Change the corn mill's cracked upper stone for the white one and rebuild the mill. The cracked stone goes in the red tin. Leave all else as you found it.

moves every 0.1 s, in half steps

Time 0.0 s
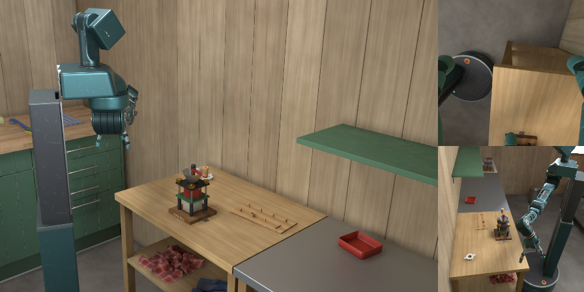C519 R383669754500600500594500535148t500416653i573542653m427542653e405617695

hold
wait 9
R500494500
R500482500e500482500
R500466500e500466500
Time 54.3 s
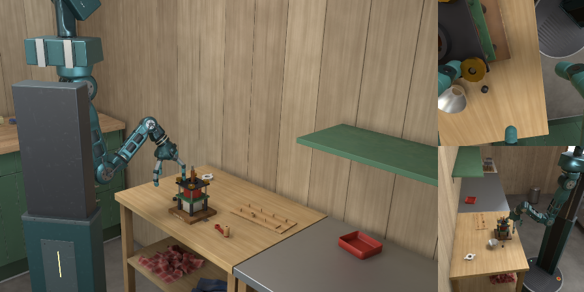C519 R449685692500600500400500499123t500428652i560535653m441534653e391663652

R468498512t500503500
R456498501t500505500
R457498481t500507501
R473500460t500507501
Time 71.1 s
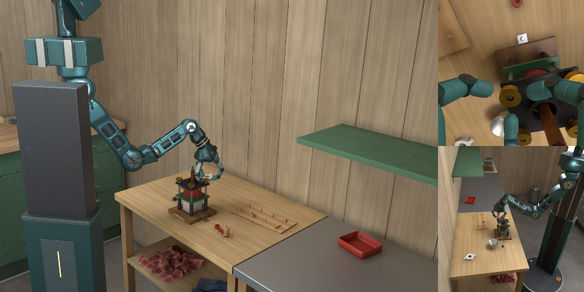C519 R491686689500600500400500501044t500468638i526515636m474515636e419652660

R500520500m498501501
hold
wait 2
Rt500504500i496498500m504498500
hold
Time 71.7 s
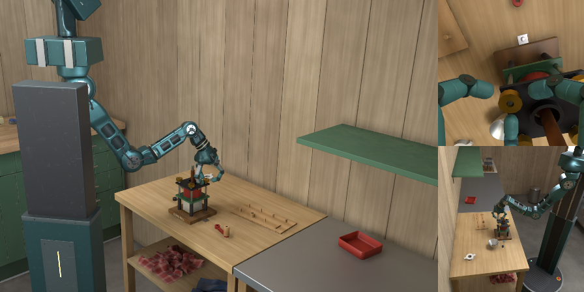C519 R491688689500600500400500501045t500469637i527516636m473515636e418653660

Rt500505500i496497500m504498500
Rt500505500i496497500m504498500
Ri496498500m504498500
Rt500503500i496498500m504498500
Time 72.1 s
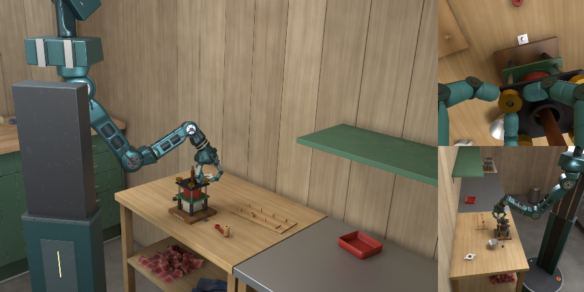C519 R491688689500600500400500501034t500475637i522513636m478513636e418653660

Rt500503500i496497500m504498500
Rt500503500i496498500m504498500
Rt500504500i496497500m504498500
Rt500504500i499500500m504498500
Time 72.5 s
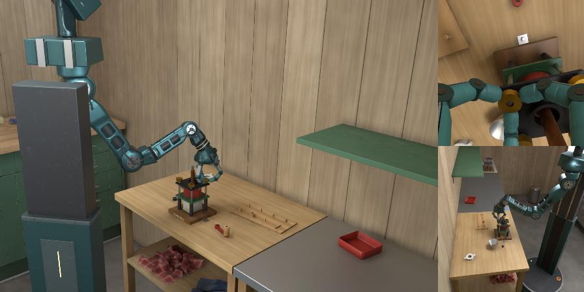C519 R491688689500600500400500501024t500479637i517510637m483510637e418653660

Rt500504496i493496495m507496495
Rt500510492i485491488m515491488
Rt500513490i481489484m519489484
Ri482490486m517490486
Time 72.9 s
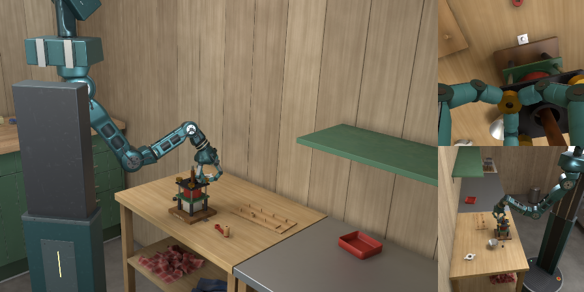C519 R491688689500600500400500501020t500480635i515509634m484509635e418653660

Ri483490488m517490487
R500496500
R500492500
R500486500
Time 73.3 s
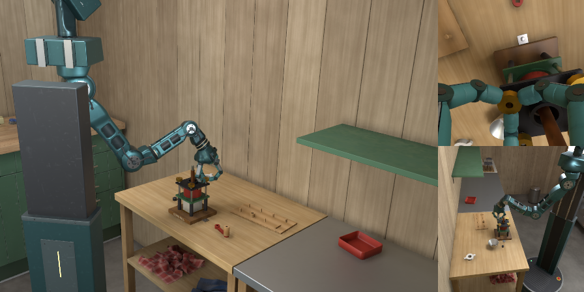C519 R491687689500600500400500501020t500480635i515509635m484509635e418653660

R500482500
R500478500
R496464498
R490440495500504500500
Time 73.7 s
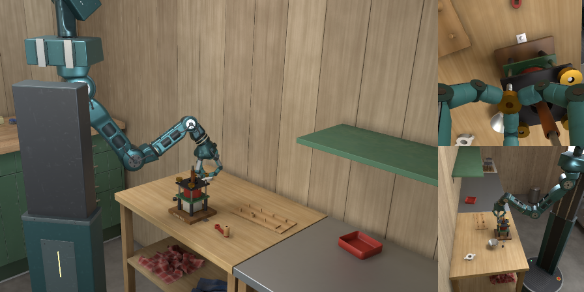C519 R490680688501600501400501501020t500480635i515509635m484509635e419652661

R482426489500508500500
R467428483498510501500
R449446475498510501500t500514490i481489485m519489484
R434468472500510500500
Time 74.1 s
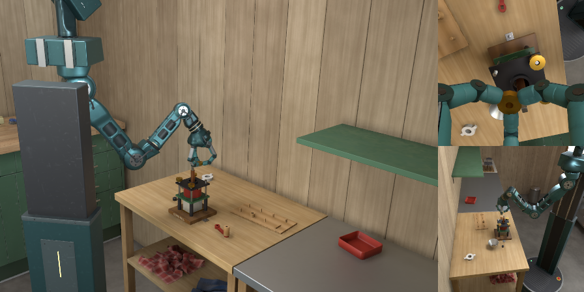C519 R482667684501600500400501508020t500481635i515509635m484509635e420651662

R420498471498512501500
R409528478498516501500
R408552485500518503500
R414570492500520503500
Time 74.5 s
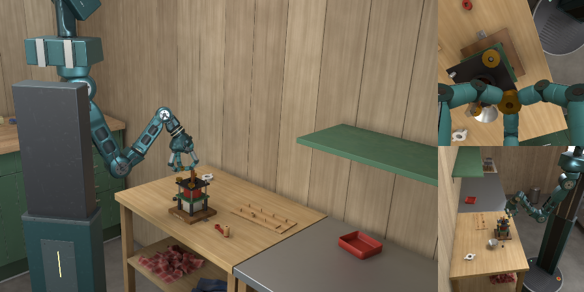C519 R464674680501600501402501520020t500481635i515509635m484509634e406658657

R422584499498520501500
R431592506498520501500
R438596511498520501500
R445598516500518500500
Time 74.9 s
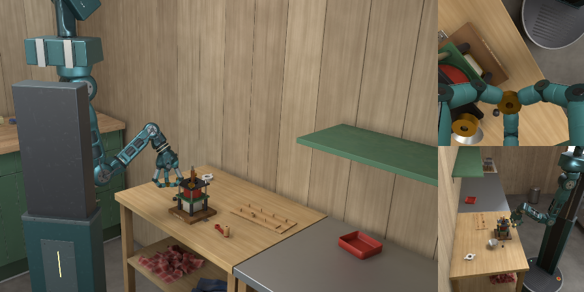C519 R450694682500600499406500534020t500481635i515509635m484509634e390663649

R452602518500518500500
R460604518501516502500
R468602517501514502500
R478590514500510500500
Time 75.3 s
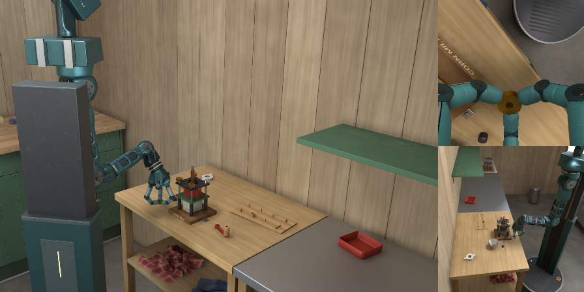C519 R442713685500600499410500543020t500481635i515509635m484509634e383664644

R487574509500508500500
R494552505
R498532501
hold
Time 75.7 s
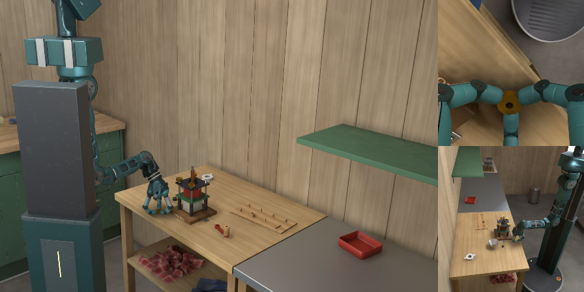C519 R440725686500600499411500547020t500481635i515509635m484509634e383664644

hold
hold
R500500500
Rt500508495i489493493m511493493
R500500500t500501500i498499500m502499500
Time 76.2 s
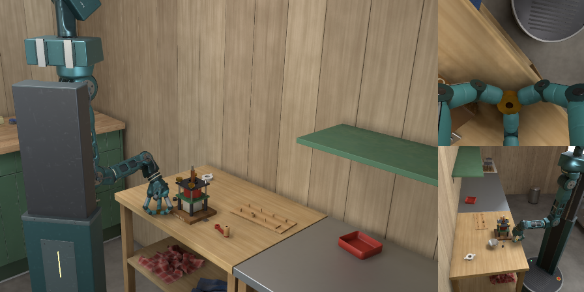C519 R440725686500600500411500546021t500480635i515509635m484509635e383664644

Rt500499500i501500500m499500500
Rt500499499
Rt500498499i501500499m499500499
Rt500498499i501501499m499501499
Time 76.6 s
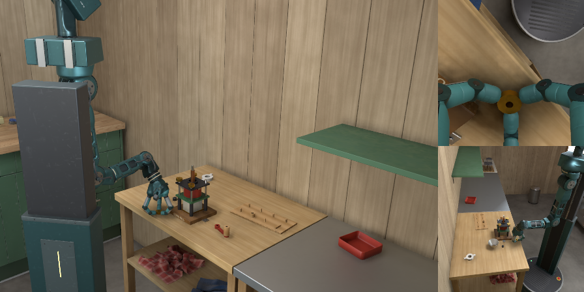C519 R440725686500600500411500546025t500478635i517510636m482510635e383664644

Rt500492500i508505500m493504500
Rt500491501i511506500m490506500
Rt500494501i508505501m492505501
hold
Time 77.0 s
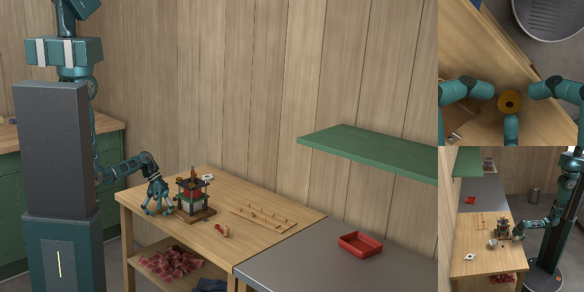C519 R440725686500600500411500546045t500469636i527515636m474515636e383664644

R500490500
R500470500m500500501
R497446505
R491424513
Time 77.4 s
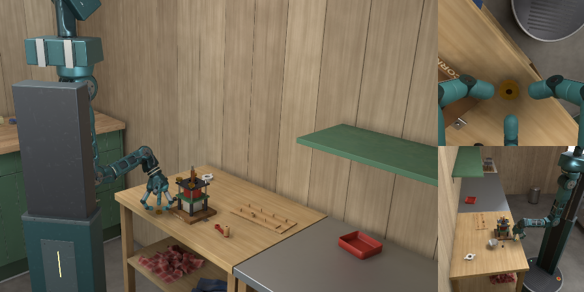C519 R440717687500600500412500547045t500469636i527516636m473516637e382664644

R488408526
R487404537500500500500
R495406546
R510412552
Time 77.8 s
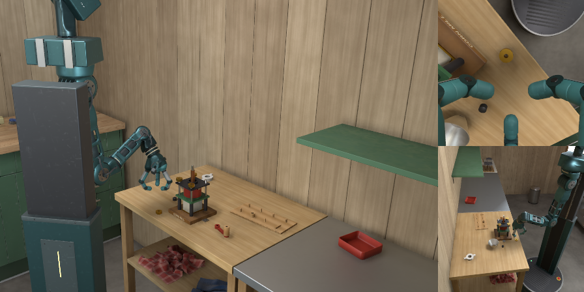C519 R438700694501600500411501547045t500469636i527516636m473516637e386664651

R532420552
R555432545
R574444537
R590456525
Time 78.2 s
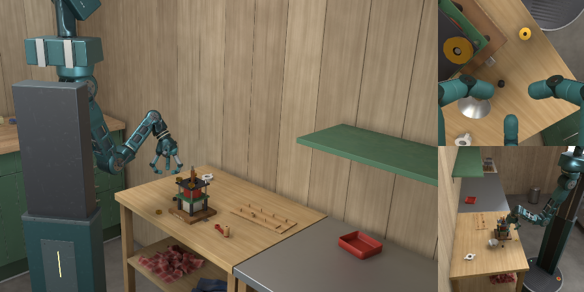C519 R448685703500600500412500547045t500469636i527516636m473516637e398658665

R600468514
R600480503
R592492497
R577502491
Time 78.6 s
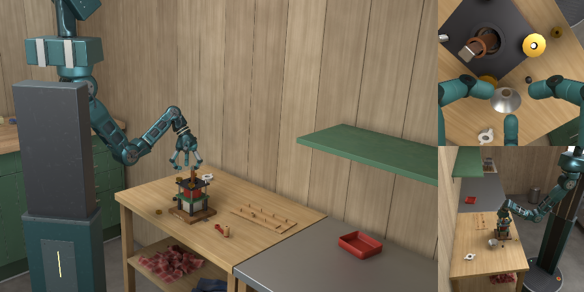C519 R469680705499600499412500547045t500469636i527516636m473516637e411651672

R553512491
R530522492
R513528497
R502532499
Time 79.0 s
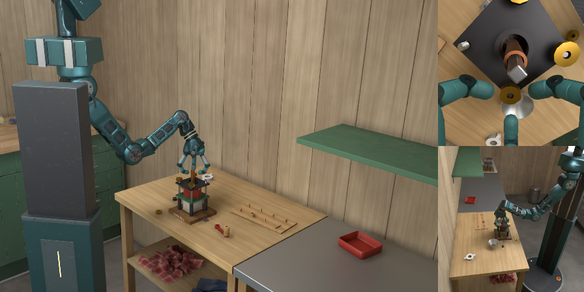C519 R477685703500600500411500547045t500469636i527516636m473516637e415650671

R499528498
R500516500
hold
hold
hold
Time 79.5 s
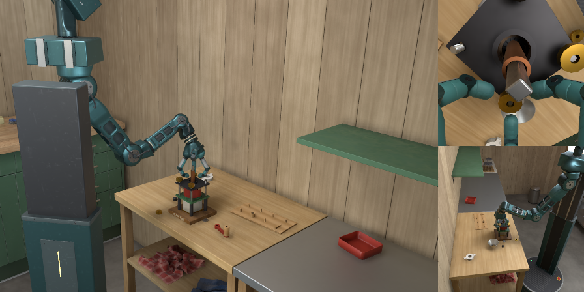C519 R477688703500600500411500547045t500469636i527516636m473516637e414651671

Rt500506500i496498500m504497500
hold
Ri496498500m505497500
Rt500503500i496498500m505497500
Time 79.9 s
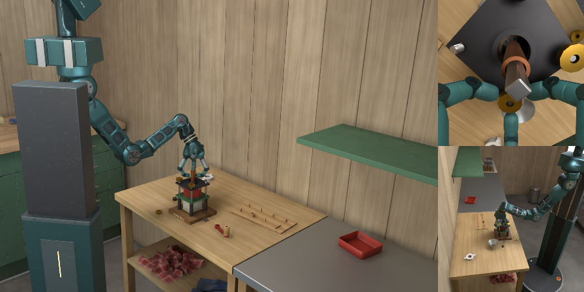C519 R477688703500600500411500547035t500475636i523513636m478513637e414651671

Rt500502500i496498500m505497500
Rt500502500i496498500m505497500
Rt500503500i496498500m505497500
Rt500503500i496498500m505497500
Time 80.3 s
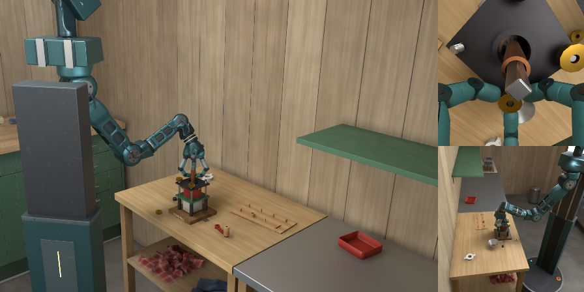C519 R477688703500600500411500547027t500477636i519511636m482510637e414651671

Rt500501500i496498500m500500499
Rt500498500i496498500
Rt500502498i497498498m505497497
Rt500508495i491495493m513492492
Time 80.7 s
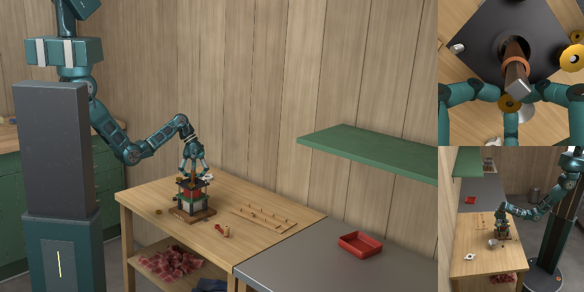C519 R477688703500600500411500547024t500478636i516509636m483510636e414651671

Rt500509495i490494492m514492492
Rt500509495i489493492m514492491
R499498498t500510495i487492491m515491490
R499496498t500511494i486492490m516491488
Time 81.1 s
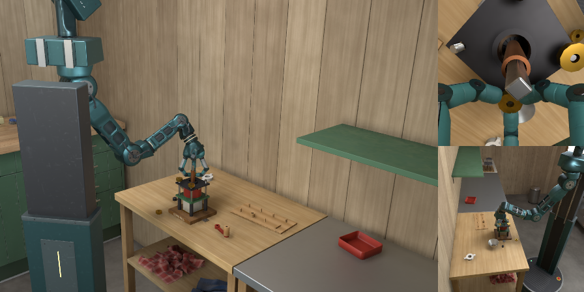C519 R477688703500600500411500547021t500479635i516509635m485509636e414651671

R499492498
R499486498t500512493i484491488m518490486
R499480498t500513491i482490486m520489484
R499476498t500512492i484491488m518490486
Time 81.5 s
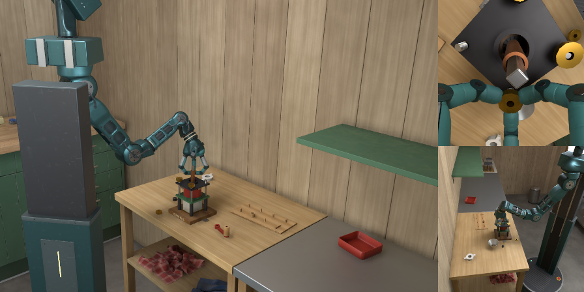C519 R477685703500600499412500547020t500480635i516509635m485509636e415650671

R503464497t500513492i482489486m520489485
R512442495500504500500t500510494i485491489m516491488
R524430488500506500500i486492490m516492489
R539434474500508500500m516492489
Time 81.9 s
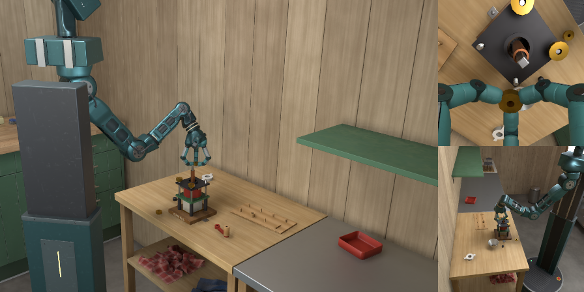C519 R480673701500600500413500549020t500480635i516509635m485509636e419647673

R548452461500508500500i485491489m517491488
R552474447500510500500t500512492i483490487m519490485
R546502434500510500500m519491485
R537530423500512500500t500510494i486492490m516492488
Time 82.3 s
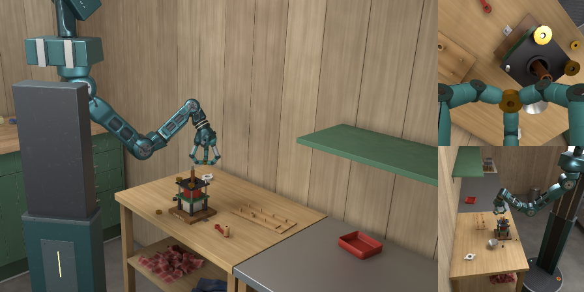C519 R491670689500600500417500555020t500480635i516509635m485509636e426644670

R527552418500512500500m516492488
R516570420499514498500m516492488
R507582425499514498500i485491489m517492487
R501590431500514500500m517492487
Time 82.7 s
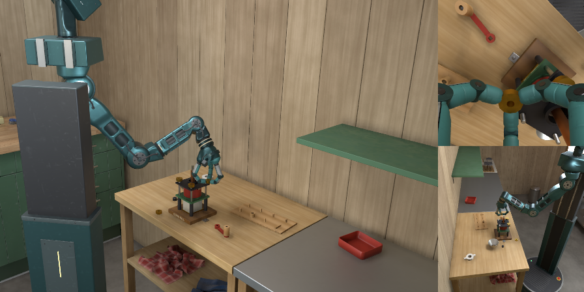C519 R494683675500600500422500562020t500480635i516509635m485509636e424649660

R496592437502512499500t500512492i483490487m519491485
R493596443499510498500t500514491i481489485m521490483
R492598448499510498500i480488484m522489482
R494600453499508498500m522490482
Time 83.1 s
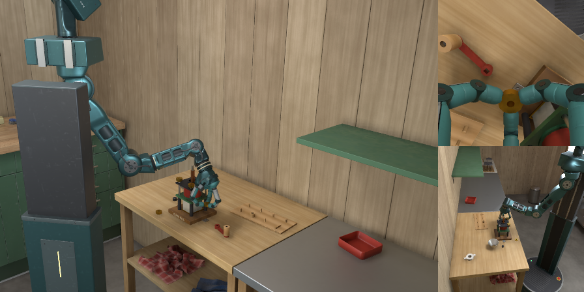C519 R493706661500600500428500569020t500480635i516509635m485508635e418654653

R494596460500506500500t500514491m522490482
R498584470502506499500m522490482
R499568480m522490482
R499550490499502498500m522490482
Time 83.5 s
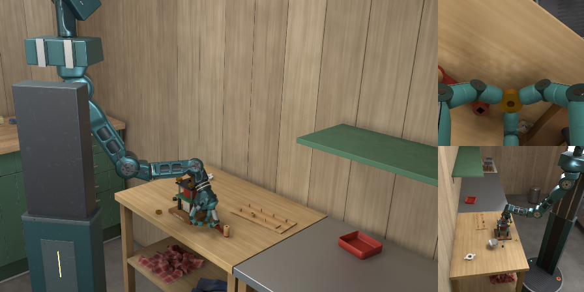C519 R492723655500600500430500571020t500480635i516509635m485508635e417655650

R500530497m522490482
Rm522490482
Rt500511493i483490488m519492486
Rt500509495i486491491m517494489
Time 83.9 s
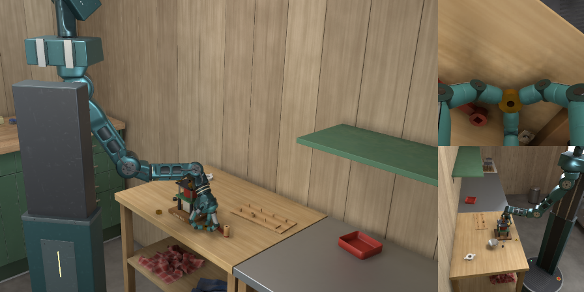C519 R492725655500600500430501572020t500480635i516509635m485508636e417655651

R500500500i486491490m517494488
Rm517494488
Rt500510494m517494488
Rt500506497i491495495m510496494
Rt500501500i499499500m501499500
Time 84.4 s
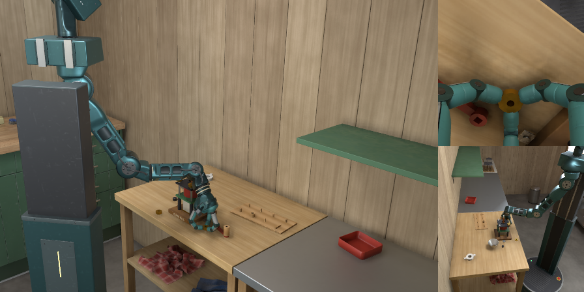C519 R492725655500600500430501572021t500480636i516509636m485509636e417655651

Rt500499500i501500500m499500500
Rt500498499
Rt500498499i501501499m499500499
Rt500498499i502501499m499501499
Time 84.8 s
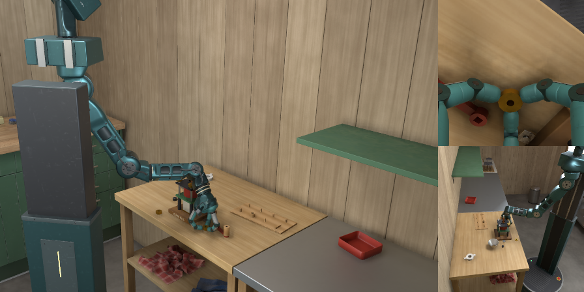C519 R492725655500600500430501572026t500477636i518510636m483510636e417655651

Rt500493500i507504500m492505499
Rt500492501i509505501m489506500
Rm491505501
Ri504502500
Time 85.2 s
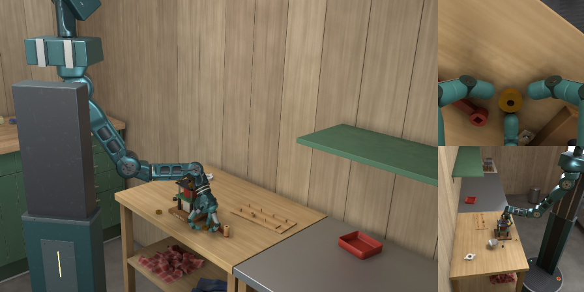C519 R492725655500600500430501572045t500469636i526515637m473515636e417655651

R500490500m499501500
R500468500
R497442500500498500500
R493418498500494500500
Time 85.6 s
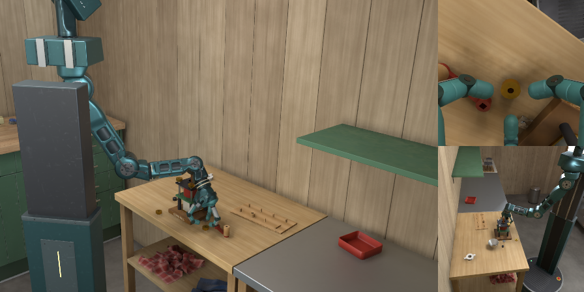C519 R492719655501600500430501571046t500469636i527516636m473516636e416656650

R487402498500492500500
R479394497500492500500
R467396499501490502500
R456402507500488503500
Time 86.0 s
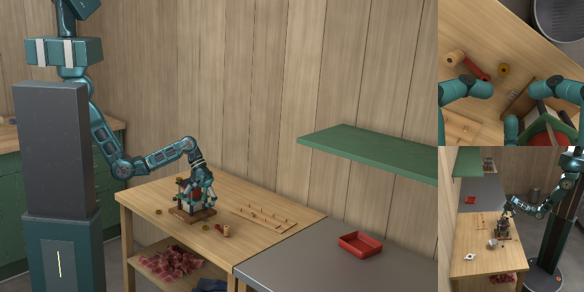C519 R487695655501600500425501566046t500469636i527516636m473516636e413657649

R442412518500488503500
R432424535500488503500
R429438553498488501500
R432458572498486501500
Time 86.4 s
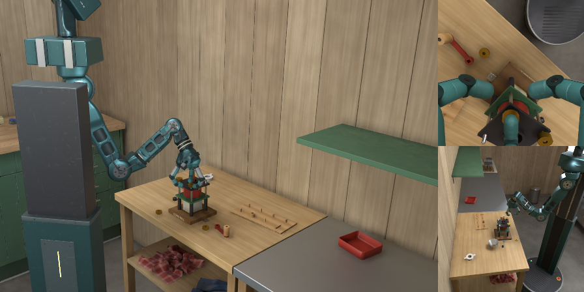C519 R475681661501600500420501560046t500469636i527516636m473516636e408659651

R440476586501488502500
R450494596501490502500
R465508594500490503500
R478516582500492503500
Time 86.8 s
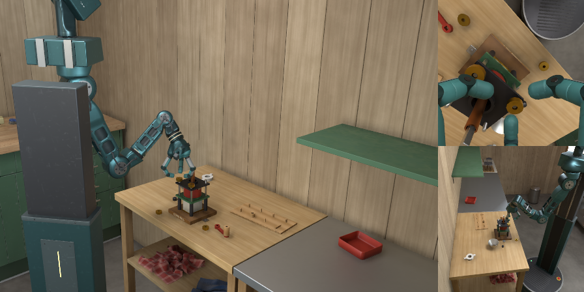C519 R464678680501600500415501553046t500469636i527516636m473516636e404659658

R490522562501496502500
R496526538
R499530520
R500532506
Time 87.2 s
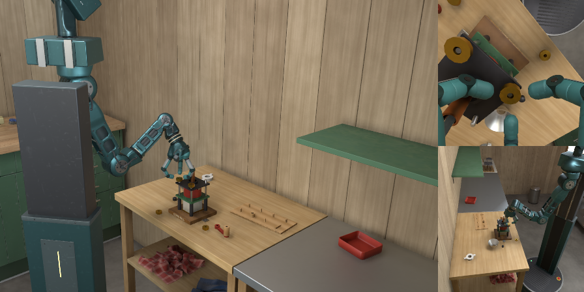C519 R462685690500600500414500552046t500469636i527516636m473516636e403658661

R500528500500498500500
R500516500
R500504500
hold
hold
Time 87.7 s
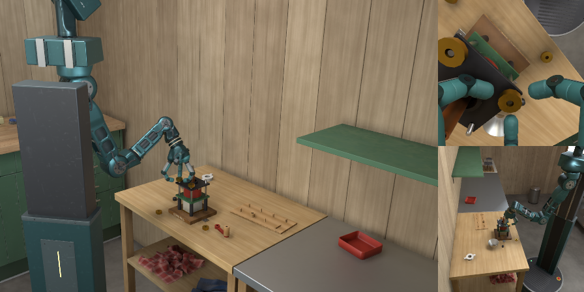C519 R462688690500600500414500551046t500469636i527516636m473516636e402659660

Rt500504500i496498500m504498500
hold
Rt500505500i496498500m504498500
Rt500504500i496498500m504498500
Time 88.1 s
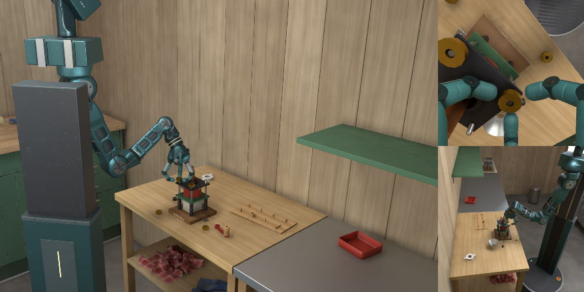C519 R462687689500600500414500551038t500473636i524514636m476514636e402659660

Rt500504500i496498500m504498500
Rt500503500i496498500m504498500
Rt500503500i496498500m504498500
Rt500503500i496498500m504498500
